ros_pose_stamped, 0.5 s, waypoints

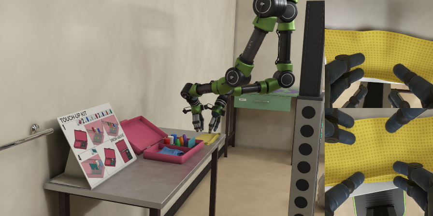R 405 -7 914, 25 -6 -96, -1 -100 6, 38, tips 0 -28 146, 12 27 147, -12 27 147. L 473 -3 914, -27 5 -96, 0 -100 -5, 38, tips 0 28 145, 12 -27 147, -12 -27 147. Base. Camera -263 2126 1418, 41 -89 -17, -91 -42 2
right_pose: {position: {x: 0.4055, y: -0.0073, z: 0.9144}, orientation: {x: 0.991, y: 0.000, z: 0.129, w: 0.031}}
right_gripper: {position: 0.0384}
right_thumb: {thumb_x: 0.0000, thumb_y: -0.0285, thumb_z: 0.1458}
right_index: {index_x: 0.0115, index_y: 0.0272, index_z: 0.1465}
right_middle: {middle_x: -0.0115, middle_y: 0.0270, middle_z: 0.1468}
left_pose: {position: {x: 0.4734, y: -0.0032, z: 0.9142}, orientation: {x: -0.991, y: -0.006, z: 0.134, w: 0.027}}
left_gripper: {position: 0.0385}
left_thumb: {thumb_x: 0.0000, thumb_y: 0.0282, thumb_z: 0.1451}
left_index: {index_x: 0.0115, index_y: -0.0272, index_z: 0.1466}
left_middle: {middle_x: -0.0115, middle_y: -0.0274, middle_z: 0.1465}
base: {forward: 0.0000, left: 0.0000, turn_left: 0.000}

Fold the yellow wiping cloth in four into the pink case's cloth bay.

right_pose: {position: {x: 0.3957, y: -0.0064, z: 0.8710}, orientation: {x: 0.994, y: -0.014, z: 0.107, w: 0.021}}
right_gripper: {position: 0.0388}
right_thumb: {thumb_x: 0.0000, thumb_y: -0.0282, thumb_z: 0.1457}
right_index: {index_x: 0.0115, index_y: 0.0273, index_z: 0.1465}
right_middle: {middle_x: -0.0115, middle_y: 0.0272, middle_z: 0.1469}
left_pose: {position: {x: 0.4738, y: -0.0053, z: 0.8715}, orientation: {x: -0.994, y: -0.001, z: 0.105, w: 0.022}}
left_gripper: {position: 0.0388}
left_thumb: {thumb_x: 0.0000, thumb_y: 0.0280, thumb_z: 0.1451}
left_index: {index_x: 0.0115, index_y: -0.0281, index_z: 0.1466}
left_middle: {middle_x: -0.0115, middle_y: -0.0279, middle_z: 0.1472}
base: {forward: 0.0001, left: -0.0001, turn_left: 0.000}
